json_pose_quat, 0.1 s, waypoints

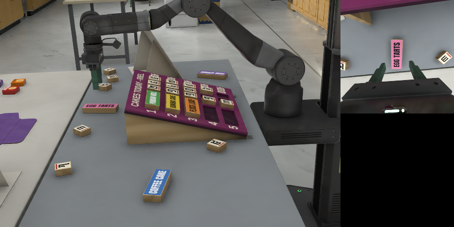R 764 50 914, 1 0 -100, 2 100 0, 66. Base. Camera 461 1640 1424, 2 -93 -38, -100 0 -5
{"arm": {"position": [0.764, 0.050, 0.914], "rotation": [0.003, 0.008, 1.000, 0.000], "gripper": 0.066}, "base": [0.000, 0.000, 0.000]}

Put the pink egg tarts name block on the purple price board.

{"arm": {"position": [0.765, 0.050, 0.874], "rotation": [0.001, 0.054, 0.999, 0.000]}, "base": [0.000, 0.001, 0.000]}
